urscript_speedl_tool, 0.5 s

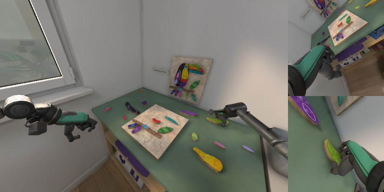R 519 484 491, 26 97 -5, 21 0 98, 20, tips 16 23 106, 17 71 107, 7 44 66, -10 40 59, -21 40 54. L -256 343 280, 0 100 -1, -67 -1 -74, 17, tips 17 -25 106, 17 -69 108, 6 -43 74, -10 -40 66, -21 -39 60. Base. Camera 1288, 0 48 88, 100 1 0

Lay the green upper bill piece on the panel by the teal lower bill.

speedl(in_tool([-0.054, -0.079, -0.070, -0.24, 0.02, -0.95]), a=5) # right
rq_move(242) # right
set_thumb([0.000, 0.000, 0.000]) # right
set_index([0.000, 0.000, 0.000]) # right
set_middle([0.000, 0.002, -0.004]) # right
set_ring([0.001, 0.003, -0.002]) # right
set_little([-0.001, 0.002, -0.001]) # right
speedl(in_tool([0.000, 0.000, 0.000, 0.00, 0.00, 0.00]), a=5) # left
rq_move(210) # left
set_thumb([0.000, 0.000, 0.000]) # left
set_index([0.000, 0.000, 0.000]) # left
set_middle([0.000, 0.000, 0.000]) # left
set_ring([0.000, 0.000, 0.000]) # left
set_little([0.000, 0.000, 0.000]) # left
set_base([0.000, 0.000, 0.000])
